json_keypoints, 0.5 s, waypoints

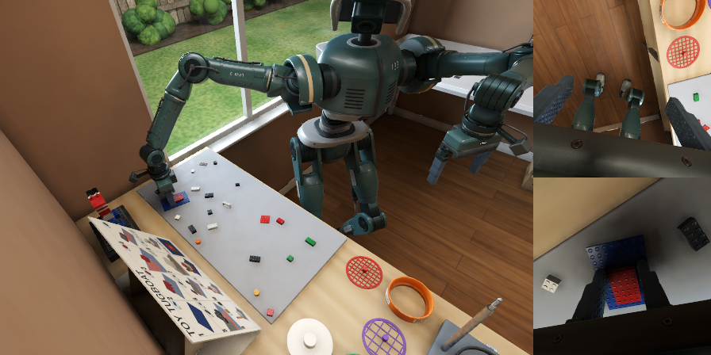R 47 -707 27, 0 2 -100, -98 -22 0, 36. L 475 21 310, 0 0 -100, 0 -100 0, 110. Base. Camera 851 -540 797, -71 18 -68, 28 96 -4
{"right": {"points": [46.7, -708.8, 146.7, 74.0, -700.7, 26.8, 19.2, -713.1, 26.7]}, "left": {"points": [475.2, 21.0, 430.2, 475.2, -44.0, 310.2, 475.1, 86.0, 310.2]}, "base": [0.0, 0.0, 0.000]}

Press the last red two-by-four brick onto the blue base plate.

{"right": {"points": [47.0, -708.0, 155.7, 74.5, -701.3, 35.7, 19.2, -713.7, 35.8]}, "left": {"points": [475.1, 20.7, 430.4, 475.2, -44.3, 310.4, 475.1, 85.7, 310.4]}, "base": [0.0, -0.2, 0.000]}
